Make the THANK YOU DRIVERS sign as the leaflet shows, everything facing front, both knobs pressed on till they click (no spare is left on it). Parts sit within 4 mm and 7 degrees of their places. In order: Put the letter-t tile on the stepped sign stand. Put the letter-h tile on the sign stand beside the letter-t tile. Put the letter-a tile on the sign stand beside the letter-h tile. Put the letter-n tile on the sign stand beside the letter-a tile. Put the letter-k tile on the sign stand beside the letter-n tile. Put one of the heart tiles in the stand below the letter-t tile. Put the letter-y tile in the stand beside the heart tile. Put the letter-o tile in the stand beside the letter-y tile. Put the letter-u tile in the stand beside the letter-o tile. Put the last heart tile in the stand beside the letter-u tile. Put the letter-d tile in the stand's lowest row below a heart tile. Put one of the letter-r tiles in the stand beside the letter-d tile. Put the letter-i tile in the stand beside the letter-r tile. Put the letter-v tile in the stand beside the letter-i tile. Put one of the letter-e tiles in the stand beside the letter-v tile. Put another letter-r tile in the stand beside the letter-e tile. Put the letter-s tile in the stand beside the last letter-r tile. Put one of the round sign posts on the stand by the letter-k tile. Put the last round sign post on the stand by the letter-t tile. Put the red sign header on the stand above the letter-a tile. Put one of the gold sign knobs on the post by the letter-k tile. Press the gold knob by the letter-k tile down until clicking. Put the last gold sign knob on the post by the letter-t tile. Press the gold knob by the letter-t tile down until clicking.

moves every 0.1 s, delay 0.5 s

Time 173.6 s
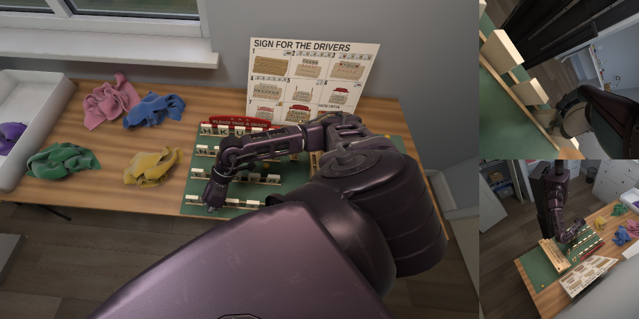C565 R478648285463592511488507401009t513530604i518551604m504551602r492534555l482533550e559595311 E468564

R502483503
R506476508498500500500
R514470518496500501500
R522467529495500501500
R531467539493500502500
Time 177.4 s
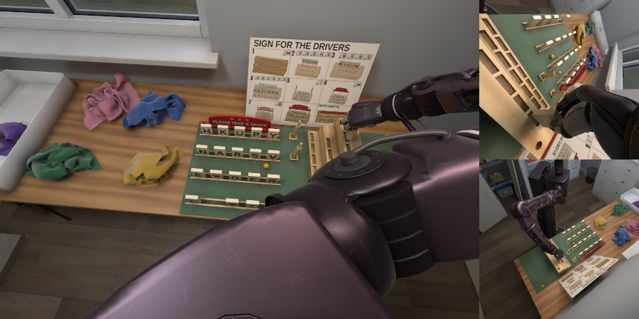C565 R585617332528589535404526512008t513530604i518551604m503551602r492534555l482533550e599518276 E468564

R496500499
R497500498500500501500
R500501499499500504500
R504502501498500508500
R506504502496500511500
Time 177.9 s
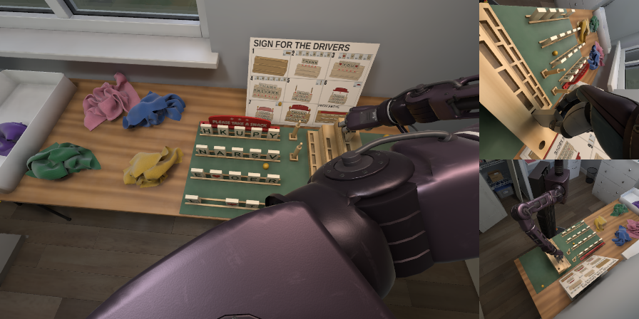C565 R586621332530587538405527513008t513530604i518551604m503551602r492534555l482533550e600521276 E468564

R506505503496500511500
R504506502498500510500
R501504501
hold
hold
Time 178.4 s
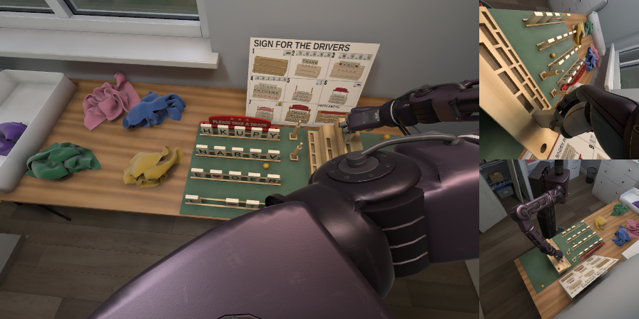C565 R586622332523590537403520513008t512530604i518551604m503551602r492534555l482533550e601524275 E468564

R499499500499500500500t500506498i500498499m500498499
Rt500502500i500499500m500499500
R499496500t500499500i500501500m500501500
R498492500t500497500i500503500m500503500
R494486500501499500500t500495500i500505500m500505500
